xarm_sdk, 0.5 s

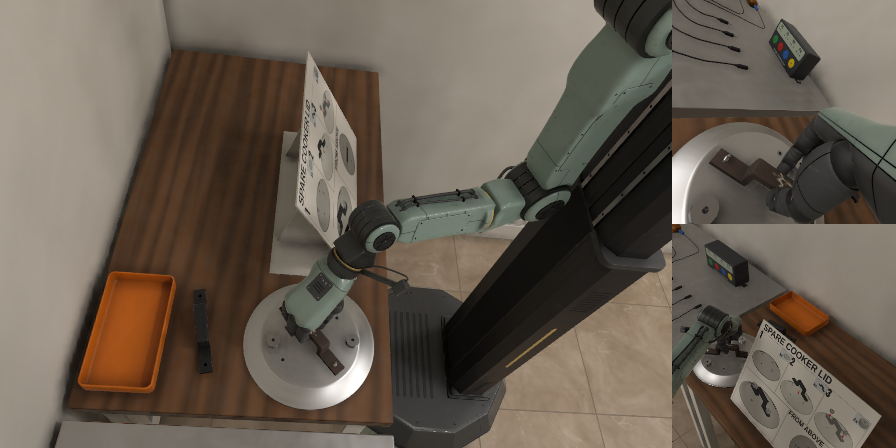R 438 215 930, 0 0 -100, 74 68 0, 10, tips 20 35 149, 21 75 151, 8 52 89, -14 48 80. Base. Camera 499 588 1862, -9 -55 -83, -99 -3 13
arm.set_servo_cartesian([437.7, 214.7, 930.0, 179.8, 0.0, 132.6])
arm.set_gripper_position(72)
arm.move_thumb(19.5, 34.7, 149.3)
arm.move_index(21.0, 74.5, 151.1)
arm.move_middle(7.8, 52.5, 89.4)
arm.move_ring(-13.6, 48.4, 79.8)
base.move(0.0, 0.0, 0.0)

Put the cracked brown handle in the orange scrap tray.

arm.set_servo_cartesian([437.7, 214.6, 941.1, 179.9, 0.0, 132.6])
arm.set_gripper_position(0)
arm.move_thumb(21.6, 53.4, 143.8)
arm.move_index(23.9, 56.0, 144.2)
arm.move_middle(7.9, 52.7, 82.3)
arm.move_ring(-13.7, 48.4, 74.5)
base.move(-0.1, 0.0, 0.0)
